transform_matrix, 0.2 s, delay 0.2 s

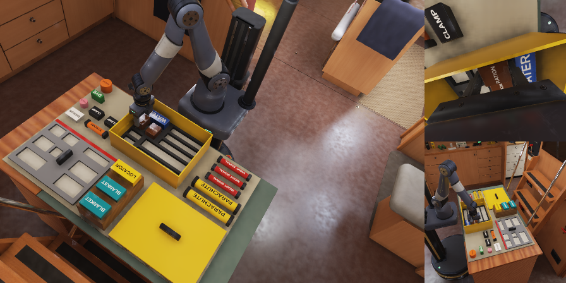R 317 -179 79, 0 0 -100, -100 0 0, 58. Base. Camera 985 354 1191, -56 -16 -81, -52 83 19
matrix: -0.002 -1.000 -0.004 0.317 -1.000 0.002 0.002 -0.179 -0.002 0.004 -1.000 0.079; gripper: 0.058
base: 0.000 0.000 0.000

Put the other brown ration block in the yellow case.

matrix: 0.007 -1.000 -0.004 0.317 -1.000 -0.007 0.002 -0.179 -0.002 0.004 -1.000 0.070; gripper: 0.050
